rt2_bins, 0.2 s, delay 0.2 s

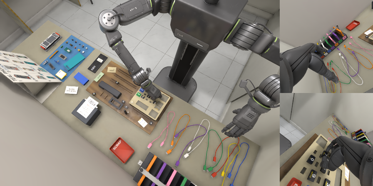R 418 -16 884, 0 0 -100, -2 100 0, 9, tips 14 24 91, 15 53 92, 5 37 54, -8 35 49, -18 34 45. L 423 333 1130, 0 0 -100, -100 0 0, 81, tips 13 10 103, 18 -89 104, 3 -90 105, -11 -90 102, -24 -88 86. Base. Camera 711 111 1738, -28 -23 -93, -58 81 -3

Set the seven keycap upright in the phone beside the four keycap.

0 128 128 122 128 128 128 255 128 128 128 128 128 128 128 128 128 128 128 128 128 128 128 128 128 128 128 128 128 0 128 128 128 128 128 128 128 128 128 128 128 128 128 128 128 128 128 128
